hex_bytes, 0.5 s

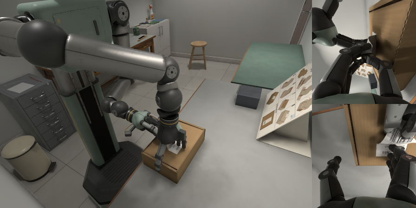R 5 502 391, -4 100 -6, 58 7 81, 118, tips 0 -69 145, 23 67 147, 0 67 147, -23 68 147. L -11 487 485, 82 16 -55, -3 97 23, 0, tips 0 5 144, 23 7 142, 0 -8 146, -23 1 146. Base. Camera 1388, -5 58 81, 100 9 0

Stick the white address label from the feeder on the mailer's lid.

7347B069E80080080010A8008008008008117FF8008008008008027F27ED785854800800800FFF800800800800800800800800800800800800800800800
